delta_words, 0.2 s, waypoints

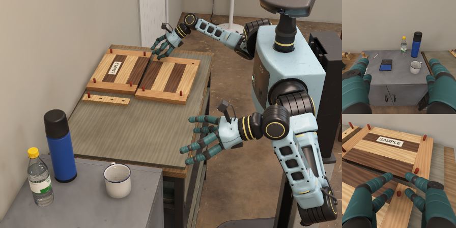R -78 1143 1994, -76 64 -12, -16 -1 99, 22, tips 19 -19 131, 19 19 131, -19 19 131, -19 -19 131. L 46 815 968, -91 38 17, 19 4 98, 112, tips 19 66 131, 19 -66 131, -19 -66 131, -19 66 131. Base. Camera 1222, -1 60 80, 100 1 0

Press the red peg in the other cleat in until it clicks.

R right 1 up 15 away 5 tipnear 1 tipleft 3 open 1t500500500i500500500m500501500r500500500 L right 0 tipaway 0 B500500500
